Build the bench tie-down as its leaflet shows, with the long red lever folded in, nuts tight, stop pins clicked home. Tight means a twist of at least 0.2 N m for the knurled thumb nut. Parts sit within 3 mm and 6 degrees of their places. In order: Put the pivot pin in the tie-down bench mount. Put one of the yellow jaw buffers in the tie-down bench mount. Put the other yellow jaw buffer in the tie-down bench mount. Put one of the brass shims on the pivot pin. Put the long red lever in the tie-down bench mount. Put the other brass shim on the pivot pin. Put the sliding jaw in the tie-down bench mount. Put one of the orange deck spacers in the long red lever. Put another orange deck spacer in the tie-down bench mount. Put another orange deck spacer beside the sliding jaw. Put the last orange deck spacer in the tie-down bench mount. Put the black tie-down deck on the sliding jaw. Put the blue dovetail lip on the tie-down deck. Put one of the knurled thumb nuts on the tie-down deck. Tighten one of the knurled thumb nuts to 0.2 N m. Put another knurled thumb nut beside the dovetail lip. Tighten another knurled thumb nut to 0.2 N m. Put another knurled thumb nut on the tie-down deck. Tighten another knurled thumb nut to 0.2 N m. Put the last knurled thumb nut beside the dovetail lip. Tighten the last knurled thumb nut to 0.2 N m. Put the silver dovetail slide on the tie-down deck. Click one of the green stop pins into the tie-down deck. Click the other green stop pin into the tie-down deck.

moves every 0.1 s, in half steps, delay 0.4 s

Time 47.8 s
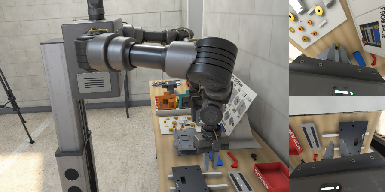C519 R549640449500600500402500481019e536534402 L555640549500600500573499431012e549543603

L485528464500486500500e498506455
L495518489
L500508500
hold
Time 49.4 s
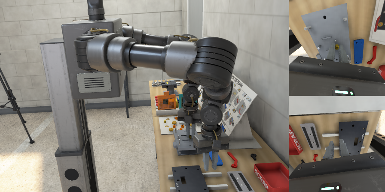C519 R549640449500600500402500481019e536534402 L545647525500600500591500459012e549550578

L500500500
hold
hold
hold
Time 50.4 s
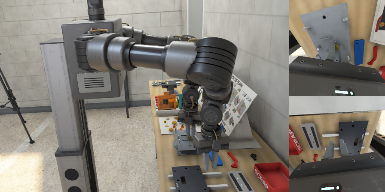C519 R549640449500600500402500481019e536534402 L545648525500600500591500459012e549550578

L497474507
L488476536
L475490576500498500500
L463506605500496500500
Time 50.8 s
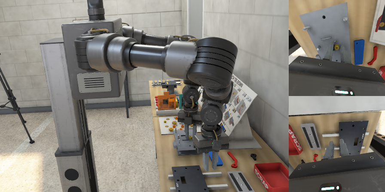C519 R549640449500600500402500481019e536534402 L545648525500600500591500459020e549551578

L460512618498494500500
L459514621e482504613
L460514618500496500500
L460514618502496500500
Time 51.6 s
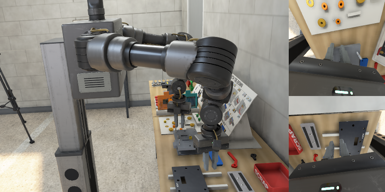C519 R549640450500600500402500481019e536534402 L535647555500600499592499462019e547549608

L462512610500496500500
L470510583500496500500
L479508558
L490504529
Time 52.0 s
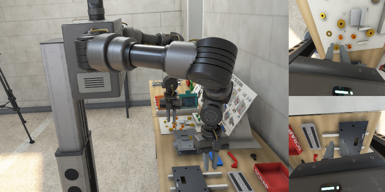C519 R549640449500600500402500481019e536534402 L526650579500600500593500464019e536551632

hold
hold
hold
hold
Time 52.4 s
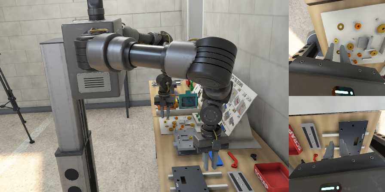C519 R549640450500600500402500481019e536534402 L520652597500600500594500467019e523550649

hold
L500508500
L501516498
L501526498
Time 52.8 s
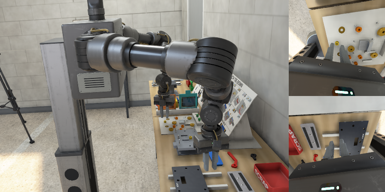C519 R549640449500600500402500481019e536534402 L520653598500600500594500467019e521550651

L500528498
L500526500
L500516500
L500508500
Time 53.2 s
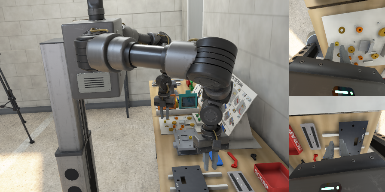C519 R549640449500600500402500481019e536534402 L520655598500600500594500467019e521551650

hold
hold
hold
L498500500500500500480
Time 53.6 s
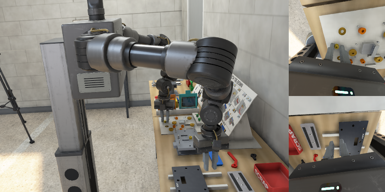C519 R549640449500600500402500481019e536534402 L520659598500600500594500467019e521555649

hold
hold
hold
hold
hold
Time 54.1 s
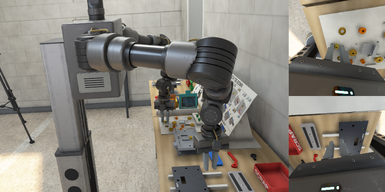C519 R549640449500600500402500481019e536534402 L520659598500600500594500467017e521555649

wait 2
L503484493500498500500
L508468480500496500500
L523464441500492500500e555482446
L535468403500486500500e582488404
L544472381500484500500e589492380
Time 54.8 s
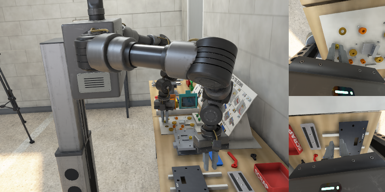C519 R549640449500600500402500481019e536534402 L520659598500600500594500467013e521555649

L545472376500482502500
L543472377500482502500
L543472379500482500500
L543474379500482498500
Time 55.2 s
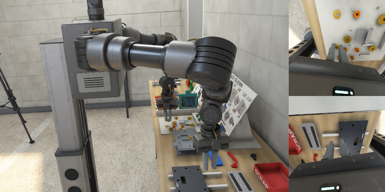C519 R549640450500600500402500481019e536534402 L525652584500600500596499474013e530552640

L543476377500482500500e536482376
L543480377500482500500
L543484379500484500500
L533494404500486498500
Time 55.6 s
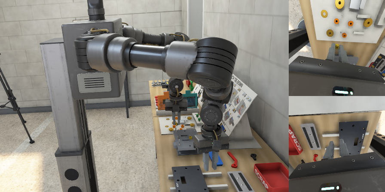C519 R549640449500600500402500481019e536534402 L534647560500600500599500486013e544550616

L524504435500490498500
L511510469
L504512489
hold
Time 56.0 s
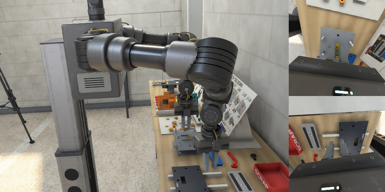C519 R549640449500600500402500481019e536534402 L542643535499600500600501498013e550548592

L500504502
hold
hold
hold
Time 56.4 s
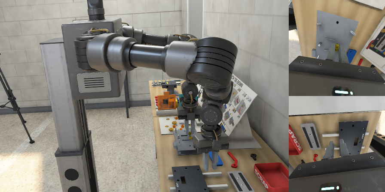C519 R549640449500600500402500481019e536534402 L544645529500600500600500501013e550549583

hold
L500504500
L500506500
L500510500
L500510500
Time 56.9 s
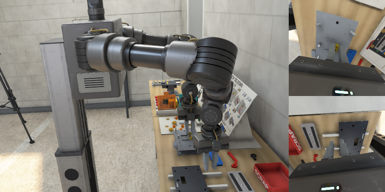C519 R549640449500600500402500481019e536534402 L545646529500600500600500501013e550550583

L500512500
L500512500
hold
hold
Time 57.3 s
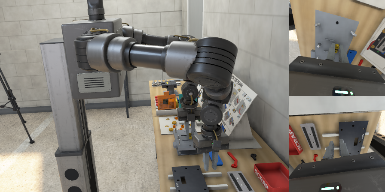C519 R549640449500600500402500481019e536534402 L545647529500600500600500501013e549551583

L500500500
hold
hold
hold
L500500500500500500510
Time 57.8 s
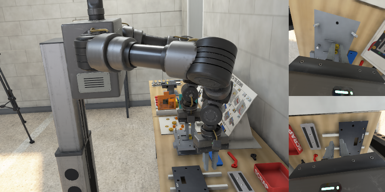C519 R549640449500600500402500481019e536534402 L545648529500600500600500501013e549552583

L500500500500500500506
hold
hold
hold
L499488502
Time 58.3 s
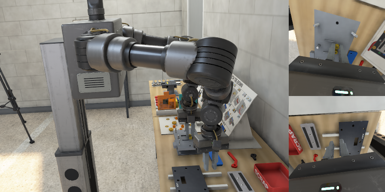C519 R549640449500600500402500481019e536534402 L545648529500600500600500501016e549552583

L497476505
L487478532
L471490567
L461504596
L455512605
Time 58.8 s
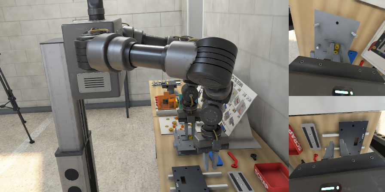C519 R549640449500600500402500481019e536534402 L545648529500600500600500501019e549552583

L454518610e479510602
L454520608e473510601
L454522608e465512603
L453522606e458514607
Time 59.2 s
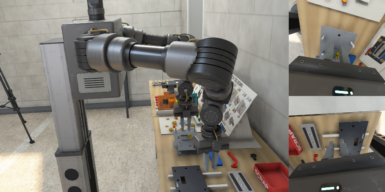C519 R549640449500600500402500481019e536534402 L540645540501600500600499501019e549550594

L457522603e451512604
L460522598e445510599
L469516577e453506577
L475510551e465504553
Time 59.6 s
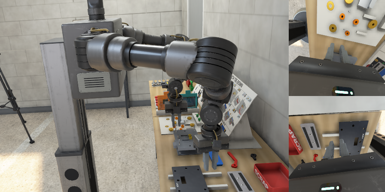C519 R549640449500600500402500481019e536534402 L531649562500600500600500501019e544553615

L487504524e482500529
L496502509
hold
hold
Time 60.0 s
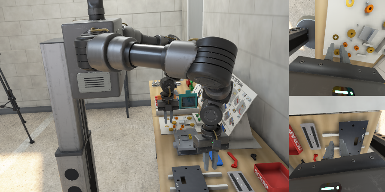C519 R549640450500600500402500481019e536534402 L523653581500600500600500501019e534555634

hold
L500500500500500500509
L500506500
L500510500
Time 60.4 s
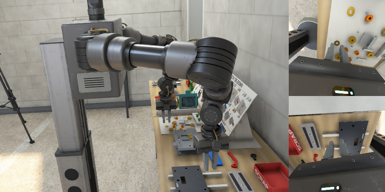C519 R549640449500600500402500481019e536534402 L521654584500600500600500501019e531555638

L500512500
L500512502
L499512502
L498512500
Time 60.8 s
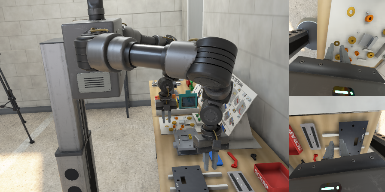C519 R549640449500600500402500481019e536534402 L521655584500600500600500501027e531555637

L500512500
L500512500
L500512500
L500510500
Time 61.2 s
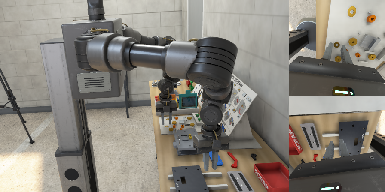C519 R549640449500600500402500481019e536534402 L521657585500600500600500501028e530557638

L500508498
L500506498
L500506500
hold
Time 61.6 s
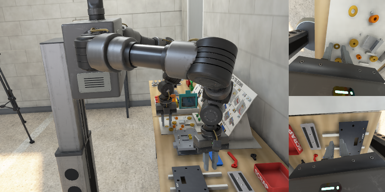C519 R549640449500600500402500481019e536534402 L521660585500600500600500501028e530559638

L500500500
hold
hold
hold
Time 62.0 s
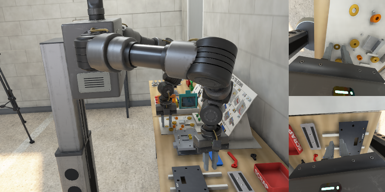C519 R549640449500600500402500481019e536534402 L521660584500600500600500501028e530560637

hold
hold
L500500500500500500472
hold
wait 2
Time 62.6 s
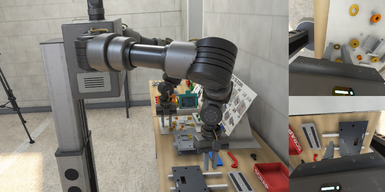C519 R549640449500600500402500481019e536534402 L521660584500600500600500501028e530560637

hold
hold
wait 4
L502484491
L504466474
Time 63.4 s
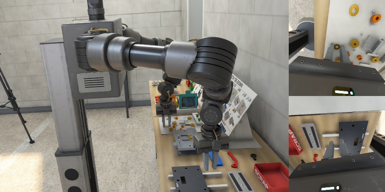C519 R549640449500600500402500481019e536534402 L521660584500600500600500501020e530560637

L510452440
L515450408
L519448389
L518448385e563468374
L516450387e552460374
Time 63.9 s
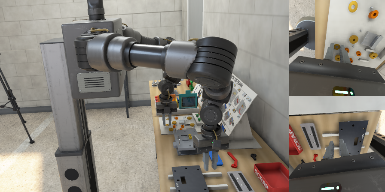C519 R549640450500600500402500481019e536534402 L522656581500600500600500501020e531558636

L518452387e545444370
L518470385e533452371
L519488382
L516506393
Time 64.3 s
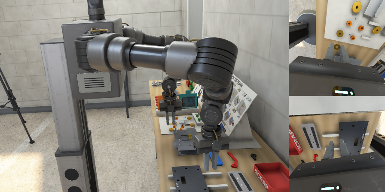C519 R549640449500600500402500481019e536534402 L526646560500600500600500501020e544553615

L514514412
L508516449
L505512478
L501508496
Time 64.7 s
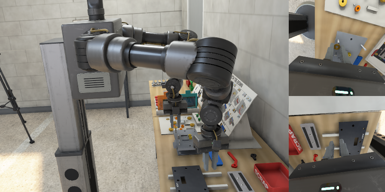C519 R549640449500600500402500481019e536534402 L529641537500600500600500501020e550545589

hold
hold
hold
hold
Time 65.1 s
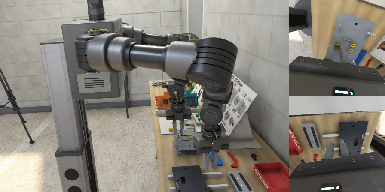C519 R549640449500600500402500481019e536534402 L531644527500600500600500501020e550548578

L498504500
L498510500
L500512500
L500512500
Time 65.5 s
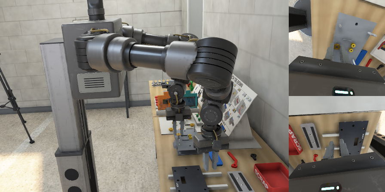C519 R549640449500600500402500481019e536534402 L531644527500600500600500501020e550548578

L500510500
L500512500
L500512500
L500512500
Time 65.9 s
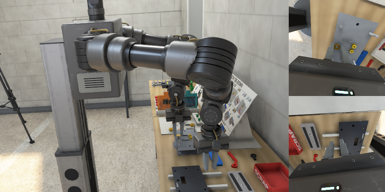C519 R549640449500600500402500481019e536534402 L531646527500600500600500501020e549550578

L500512500
L500508500
L500504500
L500500500
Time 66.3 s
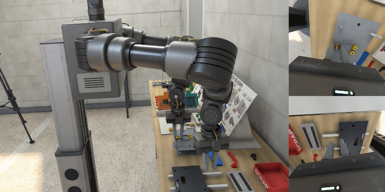C519 R549640449500600500402500481019e536534402 L531648527500600500600500501020e549551578

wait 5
R520506524 L500500500500500500510
R541512550 L500498502500498500506
R559518576 L500486508
R570522588 L499476523500494500500
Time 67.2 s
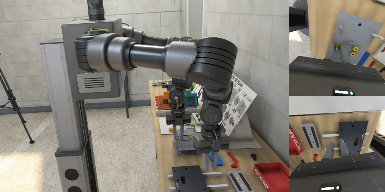C519 R549640449500600500402500481019e536534402 L531649527500600500600500501020e549553578

R576522595 L496484563500484500500
R576522595e536518609 L493498602500472500500
R576522595 L489508628500466500500
R576522595 L488510632500464500500
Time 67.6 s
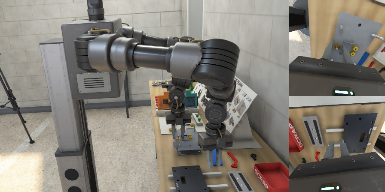C519 R556642457500600500402500481019e541536411 L531648527500600500600500501030e549552578

R574522594 L490512630500464500500e472498634
R569520582 L491512627500464500500
R552516562 L491514627500466500500
R534510539 L488514630500464502500
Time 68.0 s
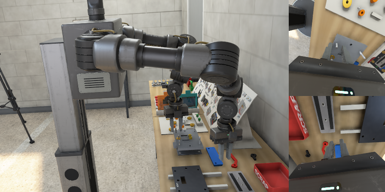C519 R571646476499600500402499481019e549541432 L530647544500600500598500518026e549551595

R515504519 L490514630500464502500
L489514628500466500500e414488623
L490514622500466500500
R501500498 L491512611500468500500
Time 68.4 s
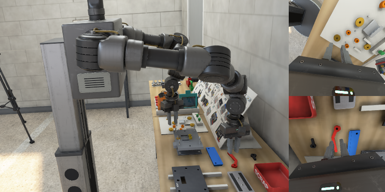C519 R585651493499600500402499481019e551547455 L528649570500600500591500541026e541551623

L494510586500476500500
L497506556500486500500
L500504527502492500500
hold
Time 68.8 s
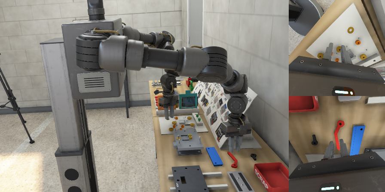C519 R586651495500600500402500481019e550548458 L526652596500600500578500562026e524550648

L500500500500500500500
hold
hold
hold
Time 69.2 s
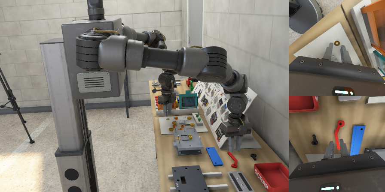C519 R586651495500600500402500481019e550548459 L525654609500600500570500571026e514548658

R500508498500502500500
R501518496500504500500
R501528496500504500500
R501532498500504500500
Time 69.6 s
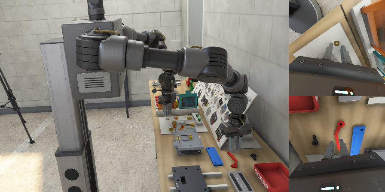C519 R587651495500600500402500481019e550548458 L525654609500600500570500571026e513548658

R500534498
R500532498
R498526500
R500518500
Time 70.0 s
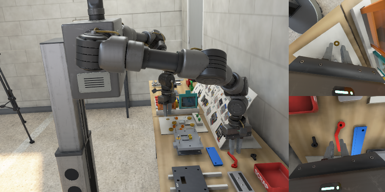C519 R587654495500600500401500483019e550550459 L525654609500600500570500571026e513548658

hold
hold
hold
R500500500500500500481
